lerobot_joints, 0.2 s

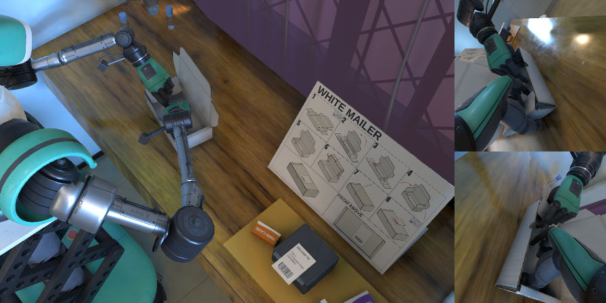R joints 55 53 -68 113 56 -46 -15, 476 -90 16, 24 -7 -97, 36 93 2, 41, tips 8 10 123, 14 89 125, 6 44 73, -10 40 65, -21 40 58. L joints 42 23 -36 91 70 -77 -75, 511 33 25, 26 -12 -96, 24 97 -5, 35, tips 15 -11 125, 15 -79 126, 6 -43 74, -10 -41 62, -22 -40 57. Torso joints 209. Base. Camera -26 -786 1185, 39 39 -84, 70 -71 0
{"right_j1.pos": 54.7, "right_j2.pos": 53.0, "right_j3.pos": -68.3, "right_j4.pos": 113.5, "right_j5.pos": 55.6, "right_j6.pos": -45.6, "right_j7.pos": -14.9, "right_grip.pos": 43, "right_thumb_x.pos": 7.9, "right_thumb_y.pos": 10.4, "right_thumb_z.pos": 123.2, "right_index_x.pos": 14.0, "right_index_y.pos": 89.2, "right_index_z.pos": 125.1, "right_middle_x.pos": 6.0, "right_middle_y.pos": 43.6, "right_middle_z.pos": 73.0, "right_ring_x.pos": -9.9, "right_ring_y.pos": 40.0, "right_ring_z.pos": 64.5, "right_little_x.pos": -21.4, "right_little_y.pos": 39.7, "right_little_z.pos": 57.9, "left_j1.pos": 41.6, "left_j2.pos": 23.0, "left_j3.pos": -35.8, "left_j4.pos": 90.5, "left_j5.pos": 69.6, "left_j6.pos": -76.5, "left_j7.pos": -75.0, "left_grip.pos": 37, "left_thumb_x.pos": 14.8, "left_thumb_y.pos": -10.8, "left_thumb_z.pos": 124.7, "left_index_x.pos": 15.3, "left_index_y.pos": -79.2, "left_index_z.pos": 125.6, "left_middle_x.pos": 6.3, "left_middle_y.pos": -43.3, "left_middle_z.pos": 73.9, "left_ring_x.pos": -9.9, "left_ring_y.pos": -40.7, "left_ring_z.pos": 62.0, "left_little_x.pos": -22.0, "left_little_y.pos": -40.0, "left_little_z.pos": 56.9, "t1.pos": 209.0, "forward.pos": 0.0, "left.pos": 0.0, "turn_left.pos": 0.0}

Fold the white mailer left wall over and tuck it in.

{"right_j1.pos": 53.6, "right_j2.pos": 53.2, "right_j3.pos": -68.8, "right_j4.pos": 111.7, "right_j5.pos": 56.8, "right_j6.pos": -43.4, "right_j7.pos": -16.6, "right_grip.pos": 44, "right_thumb_x.pos": 15.3, "right_thumb_y.pos": 7.4, "right_thumb_z.pos": 124.4, "right_index_x.pos": 14.9, "right_index_y.pos": 85.9, "right_index_z.pos": 125.6, "right_middle_x.pos": 6.1, "right_middle_y.pos": 43.6, "right_middle_z.pos": 73.1, "right_ring_x.pos": -9.9, "right_ring_y.pos": 39.9, "right_ring_z.pos": 64.5, "right_little_x.pos": -20.6, "right_little_y.pos": 40.0, "right_little_z.pos": 57.3, "left_j1.pos": 40.8, "left_j2.pos": 22.7, "left_j3.pos": -32.6, "left_j4.pos": 88.5, "left_j5.pos": 76.4, "left_j6.pos": -77.1, "left_j7.pos": -80.0, "left_grip.pos": 39, "left_thumb_x.pos": 14.2, "left_thumb_y.pos": -8.5, "left_thumb_z.pos": 124.4, "left_index_x.pos": 15.1, "left_index_y.pos": -81.1, "left_index_z.pos": 125.2, "left_middle_x.pos": 6.3, "left_middle_y.pos": -42.0, "left_middle_z.pos": 76.5, "left_ring_x.pos": -9.9, "left_ring_y.pos": -40.7, "left_ring_z.pos": 63.6, "left_little_x.pos": -21.7, "left_little_y.pos": -40.2, "left_little_z.pos": 57.2, "t1.pos": 208.2, "forward.pos": 0.0, "left.pos": 0.1, "turn_left.pos": 0.0}
